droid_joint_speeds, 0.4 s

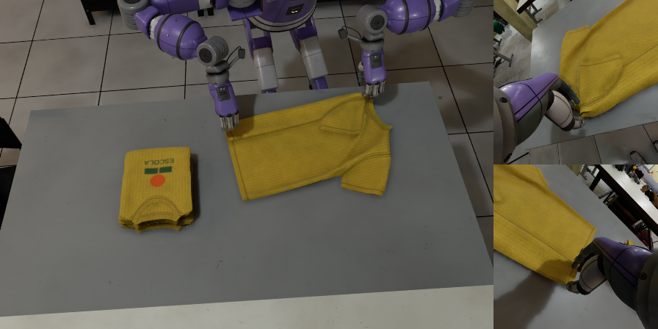R joints 122 96 -90 139 -112 68 -133, 389 -317 58, -17 0 -98, 98 0 -17, 30, tips 15 24 125, 21 69 125, 4 70 125, -13 70 122. L joints 119 49 -85 139 66 -93 89, 393 105 59, -27 0 -96, -96 0 27, 30, tips 15 -24 124, 21 -70 125, 4 -70 125, -12 -70 122. Torso joints 275. Base. Camera 1371 -465 1237, -56 10 -82, 26 96 -6

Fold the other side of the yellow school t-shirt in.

[0.07, -0.23, 0.18, -0.24, 0.13, 0.12, -0.06, 0.67, 0.000, 0.000, 0.000, 0.000, 0.000, 0.000, 0.000, 0.000, 0.000, 0.000, 0.000, 0.000, 0.14, -0.17, 0.14, -0.43, 0.10, -0.01, -0.28, 0.68, 0.000, 0.000, 0.000, 0.000, 0.000, 0.000, 0.000, 0.000, 0.000, 0.000, 0.000, 0.000, 0.000, 0.000, 0.000, 0.000]
